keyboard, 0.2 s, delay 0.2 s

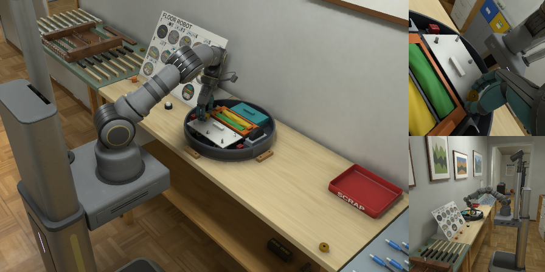R 13 853 1303, 8 99 12, -56 15 -82, 29, tips 13 19 104, 20 60 105, 5 60 105. Base. Camera 922, 0 59 81, 100 -1 0

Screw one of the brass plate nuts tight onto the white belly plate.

> e4 x11 thumb 0 -1 0 index 0 -2 0 middle 0 -2 0
